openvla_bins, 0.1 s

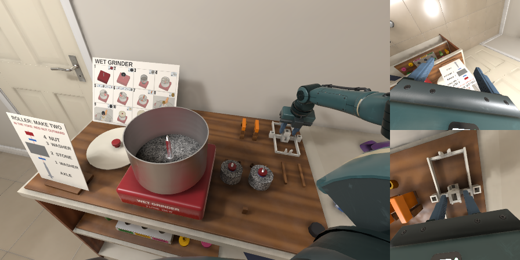R 393 5 784, 5 60 80, 97 15 -18, 40. L -477 98 215, -29 45 84, -65 -74 17, 96. Base. Camera 1431, 0 -75 -66

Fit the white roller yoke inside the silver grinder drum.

128 129 129 128 128 128 92 128 128 128 128 128 128 222 128 128 128
